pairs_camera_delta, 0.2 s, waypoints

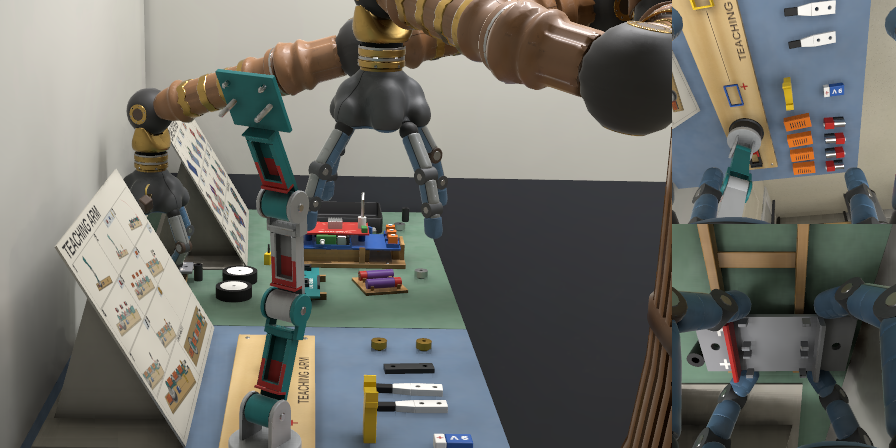R -331 76 2027, -3 96 26, -76 -19 63, 79, tips 0 -50 178, 49 -2 178, -3 49 177, -50 2 178. L 53 -23 1464, -2 96 27, 79 -15 59, 195, tips 0 110 179, 110 0 179, 0 -110 179, -110 0 179. Base. Camera 652, 2 -96 -27

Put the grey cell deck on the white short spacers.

R: position x=+11 y=-18 z=-5 rotation rx=+0.2 ry=+0.1 rz=-0.1 grip=-16 thumb thumb_x=+0 thumb_y=+7 thumb_z=-2 index index_x=-10 index_y=+9 index_z=-3 middle middle_x=+8 middle_y=-10 middle_z=-3 ring ring_x=+11 ring_y=-9 ring_z=-3 | L: position x=+0 y=+0 z=+0 rotation rx=+0.0 ry=+0.0 rz=+0.0 | base forward=+0 left=+0 turn_left=+0.0
